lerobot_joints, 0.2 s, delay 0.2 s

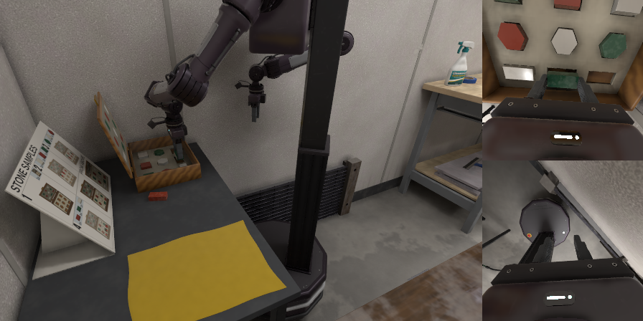R joints -55 12 -9 129 1 -74 14, 174 -197 916, 0 0 -100, 0 -100 0, 44. L joints 33 23 -60 71 -68 -47 155, 429 111 851, 1 0 -100, 65 -76 0, 59. Torso joints 930. Base. Camera -116 992 1393, 25 -83 -50, -96 -29 -1
{"right_j1.pos": -54.7, "right_j2.pos": 11.8, "right_j3.pos": -8.7, "right_j4.pos": 129.4, "right_j5.pos": 1.1, "right_j6.pos": -73.6, "right_j7.pos": 13.6, "right_grip.pos": 40, "left_j1.pos": 33.1, "left_j2.pos": 23.1, "left_j3.pos": -60.0, "left_j4.pos": 71.4, "left_j5.pos": -67.6, "left_j6.pos": -46.9, "left_j7.pos": 155.0, "left_grip.pos": 54, "t1.pos": 930.3, "forward.pos": 0.0, "left.pos": 0.0, "turn_left.pos": 0.0}

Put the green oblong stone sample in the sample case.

{"right_j1.pos": -54.7, "right_j2.pos": 11.8, "right_j3.pos": -8.8, "right_j4.pos": 129.4, "right_j5.pos": 1.1, "right_j6.pos": -73.6, "right_j7.pos": 13.6, "right_grip.pos": 40, "left_j1.pos": 33.1, "left_j2.pos": 23.2, "left_j3.pos": -60.0, "left_j4.pos": 71.2, "left_j5.pos": -67.3, "left_j6.pos": -46.8, "left_j7.pos": 154.6, "left_grip.pos": 48, "t1.pos": 930.3, "forward.pos": -0.1, "left.pos": 0.1, "turn_left.pos": 0.0}
